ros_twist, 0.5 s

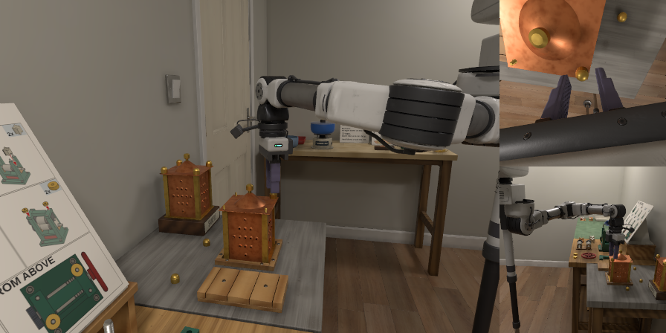R 693 40 960, 0 1 -100, 39 -92 -1, 34. Base. Camera 557 794 1188, 24 -94 -23, -97 -24 -2

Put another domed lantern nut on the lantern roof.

twist: {linear: {x: 0.057, y: -0.070, z: 0.029}, angular: {x: 0.06, y: -0.05, z: 1.76}}
gripper: {position: 0.034}
cmd_vel: {linear: {x: 0.000, y: 0.000}, angular: {z: 0.000}}
